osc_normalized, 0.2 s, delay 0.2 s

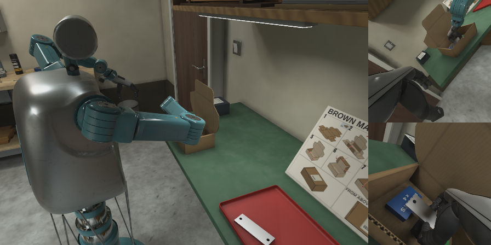R 536 1 869, 0 0 -100, 97 -25 0, 22, tips 16 21 107, 17 71 107, 6 45 63. L 388 382 1004, 5 -2 -100, -90 42 -5, 60, tips 15 -10 124, 21 -84 125, 4 -85 125. Base. Camera -89 -862 1496, 50 74 -46, 81 -58 -5

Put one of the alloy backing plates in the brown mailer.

[0.000, 0.000, 0.000, 0.000, 0.000, 0.000, 0.43, -0.013, -0.013, 0.000, -0.001, 0.019, -0.001, 0.000, 0.000, 0.000, 0.000, 0.000, 0.000, 0.000, 0.000, 0.000, -0.25, 0.000, 0.000, 0.000, 0.000, 0.000, 0.000, 0.000, 0.000, 0.000, 0.000, 0.000, 0.000]
